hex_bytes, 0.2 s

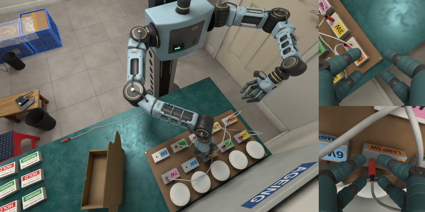R 233 742 141, 24 93 -27, 75 0 66, 14, tips 19 -15 131, 19 15 131, -19 16 131, -19 -16 131. L 463 657 411, -49 86 -13, 19 25 95, 28, tips 19 22 131, 19 -22 131, -19 -22 131, -19 23 131. Base. Camera 816, 2 88 47, 100 -2 0

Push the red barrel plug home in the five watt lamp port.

7EC806839800800800F438008418008007BE8008007C17FF800832812800800800800800800C01800800800800800800800800800800800800800800800
